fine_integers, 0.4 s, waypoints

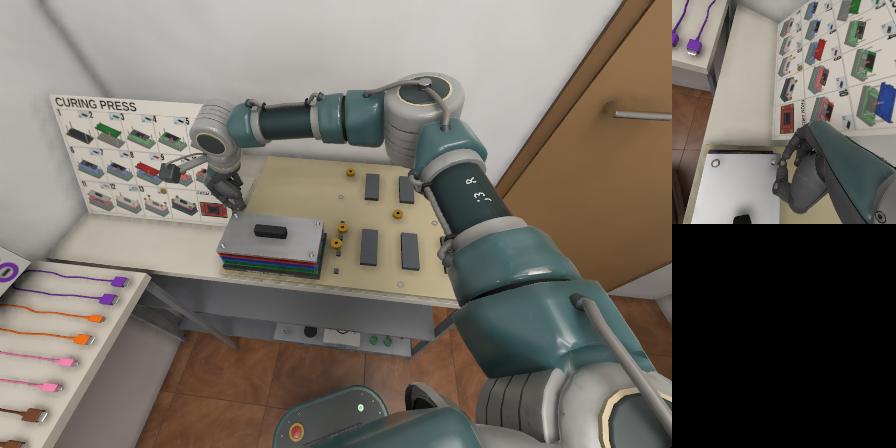R 569 85 105, -27 -19 -94, 76 57 -33, 3, tips 17 33 107, 18 58 108, 7 44 66, -10 42 59, -21 41 53. Base. Head -17 53. Camera 125 -23 578, 57 -17 -80, -29 -96 0
56871,8455,10474,-13235,-26395,4390,310,1736,3303,10679,1842,5821,10767,654,4404,6613,-979,4191,5907,-2118,4091,5350,0,0,0,-2986,9309

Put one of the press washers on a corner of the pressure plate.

56566,8964,9821,-13364,-26385,4258,0,1739,3778,10450,1916,5411,10544,652,4402,6502,-988,4246,5811,-2125,4089,5263,0,2,0,-2973,9308
